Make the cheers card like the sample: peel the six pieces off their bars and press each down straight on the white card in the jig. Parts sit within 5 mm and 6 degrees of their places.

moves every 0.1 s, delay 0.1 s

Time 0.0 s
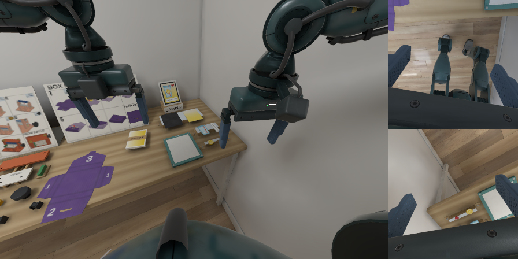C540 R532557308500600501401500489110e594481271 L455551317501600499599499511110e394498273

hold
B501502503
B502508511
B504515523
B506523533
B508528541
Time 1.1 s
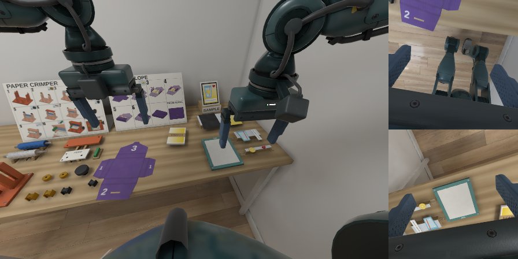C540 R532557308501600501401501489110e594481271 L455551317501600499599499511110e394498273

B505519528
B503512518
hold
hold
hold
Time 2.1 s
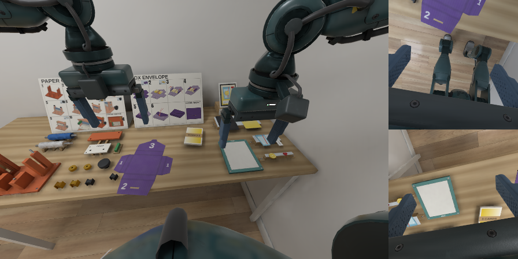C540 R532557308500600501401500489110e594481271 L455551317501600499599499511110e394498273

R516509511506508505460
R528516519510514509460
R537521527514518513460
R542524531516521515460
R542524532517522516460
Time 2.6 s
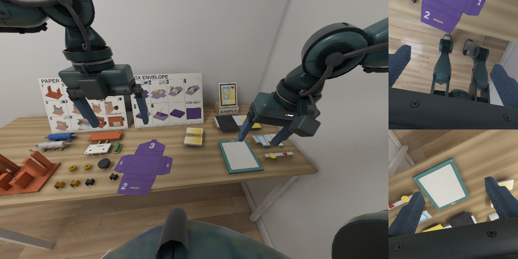C540 R543564315489598516401488507083e609490266 L455551317501600499599499511110e394498273

R538522530516520516460
R533519527514518515500e536561474
R528517525512516514500e523547476
R524515524511515513500e510520478
R524516526512516516500e502503481
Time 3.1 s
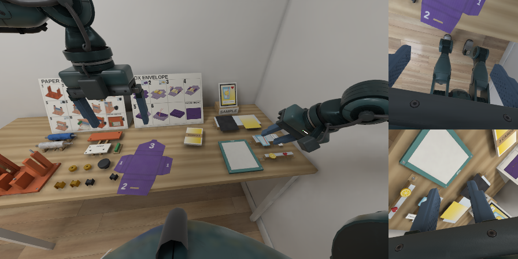C540 R564576332473582550419453534034e630519252 L455551317501600499599499511110e394498273

R526517530512518519500
R522518531511517521500
R514518531508516521500
R498518534504515521500
R484519538500514521500
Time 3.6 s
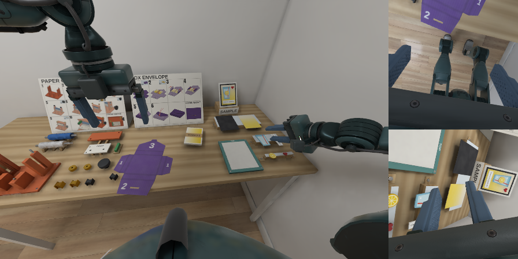C540 R574586347466560573453422542034e632526248 L455551317501600500599499511110e394498273

R472520540495514516500
R464519541490513510500
R461518541488513504500e467570558
R463519541486513499500
R467520541485514495500
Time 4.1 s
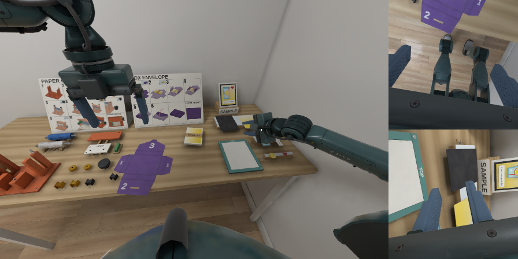C540 R557597369472563573483422560034e625563270 L455551317501600500599499511110e394498273

R471521539485514493500
R478517530488512493500
R487511519492509495500
R495505509
R500502503499501499500
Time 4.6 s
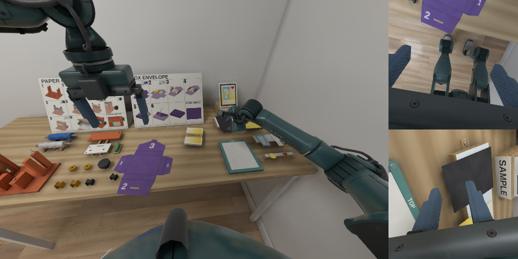C540 R546605385492578562491438578034e601576297 L455551317501600500599499511110e394498273

hold
hold
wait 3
R501500500
hold
hold
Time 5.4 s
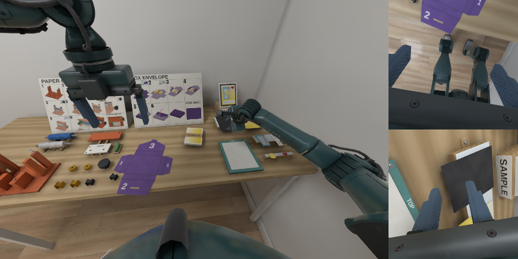C540 R546606385493579561491438578034e600576297 L455551317501600499599499511110e394498273

hold
R505508505500501500500
R510516511
R514523515500501500500
R516525518500502500500
R513525518
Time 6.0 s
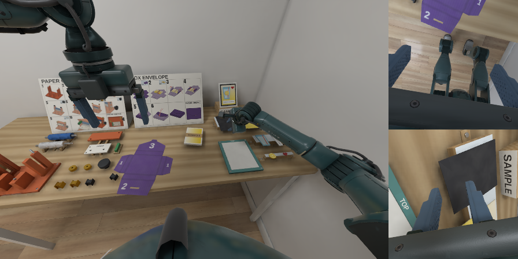C540 R549610388493579561491438578034e599577297 L455551317501600499599499511110e394498273

R508522516
R503517513
R500511510
R499498507
R499488504
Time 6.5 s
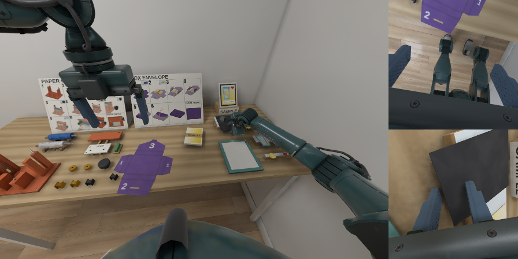C540 R554622397494579561492439579034e595579299 L455551317501600499599499511110e394498273

R500489502
hold
hold
R500499500
R500499500500500500466
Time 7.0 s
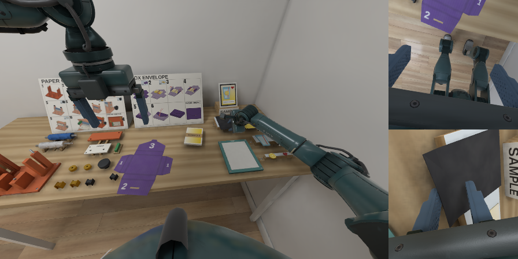C540 R554619398494579561492438578034e594578300 L455551317501600499599499511110e394498273

hold
hold
R500502502
hold
hold
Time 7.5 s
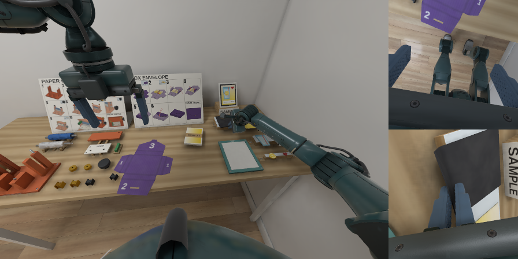C540 R554619398494579561492439579003e594578300 L455551317501600499599499511110e394498273

R500499500500501501500
R500495500
R500490501
R500488502
R499487502
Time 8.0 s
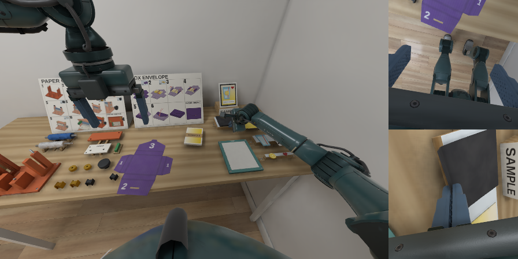C540 R554617398494579561492438578001e595577300 L455551317501600499599499511110e394498273

R499487503
R500486503
R500486503
R500486503
R499486504
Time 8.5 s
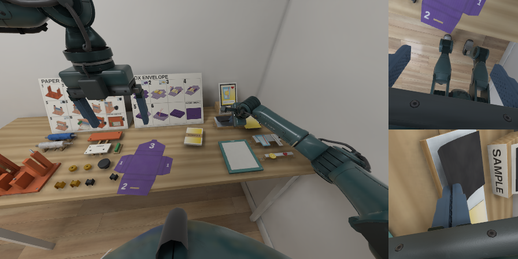C540 R554610400494579561493439579001e594574302 L455551317501600499599499511110e394498273

R499486504
R500486504
R500483503
R500474502
R500466497
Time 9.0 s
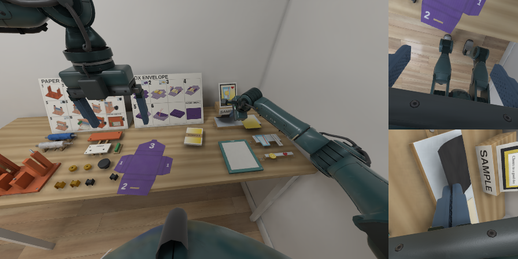C540 R553603402494579561494439579001e593571304 L455551317501600499599499511110e394498273

R501470483
R502481468
R502494456
R502503449
R502508447e528507472
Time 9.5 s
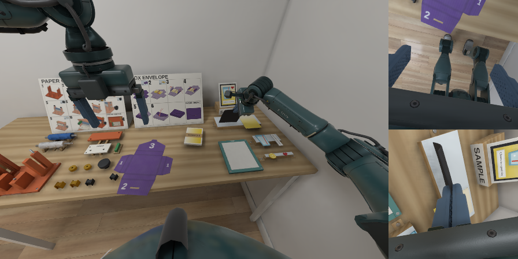C540 R554589390494579562494438578001e601567300 L455551317501600499599499511110e394498273

R502509447e526504472
R502511449e524501472
R503513452
R503517457
R503521463499500500500
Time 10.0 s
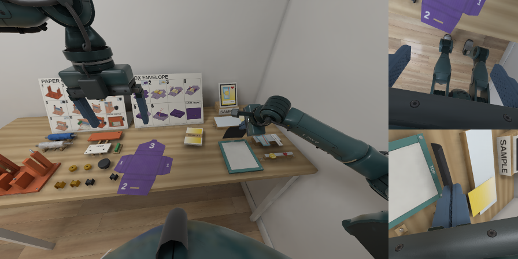C540 R554594363494578562494438578001e615569285 L455551317501600499599499511110e394498273

R503524468
R503525471
R502525477
R501522484
R501513492
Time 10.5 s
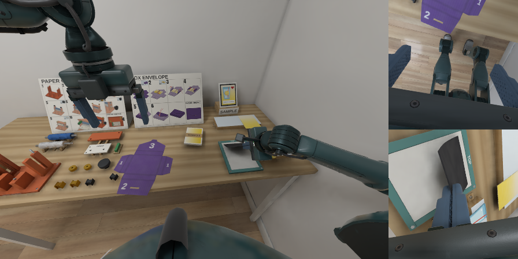C540 R556606346494579561493438578001e623568273 L455551317501600499599499511110e394498273

hold
hold
hold
R501507500
R502514499500499500500
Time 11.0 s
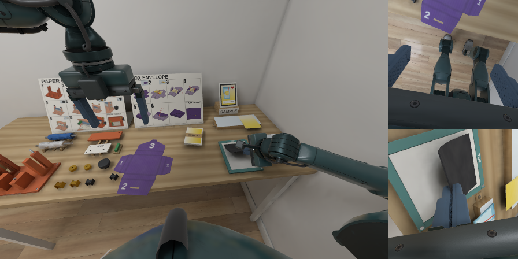C540 R556609344494579561493438578001e623568272 L455551317501600499599499511110e394498273

R501519496
R501521494
R501521494
R501519495
R500514497
